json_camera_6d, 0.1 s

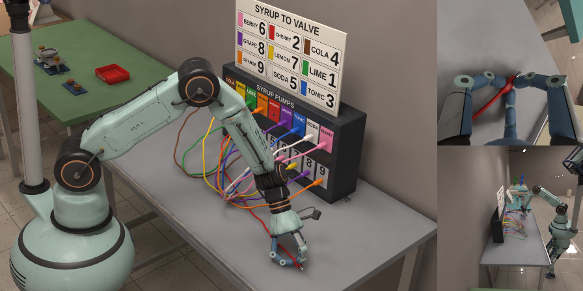R 215 324 1557, 28 96 -4, -60 14 -79, 15, tips 0 -17 132, 13 7 131, -13 8 132. Base. Camera 1101, 0 -85 -52
{"arm": {"position": [0.215, 0.324, 1.557], "rotation": [0.749, -0.245, -0.615, -0.599, 0.144, -0.788], "gripper": 0.015, "thumb": [0.000, -0.017, 0.132], "index": [0.013, 0.007, 0.131], "middle": [-0.013, 0.008, 0.132]}, "base": [0.000, 0.000, 0.000]}

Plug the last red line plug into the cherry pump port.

{"arm": {"position": [0.215, 0.311, 1.550], "rotation": [0.725, -0.396, -0.563, -0.575, 0.102, -0.812], "gripper": 0.000, "thumb": [0.000, -0.013, 0.130], "index": [0.012, 0.007, 0.130], "middle": [-0.009, 0.004, 0.129]}, "base": [0.000, 0.000, 0.000]}
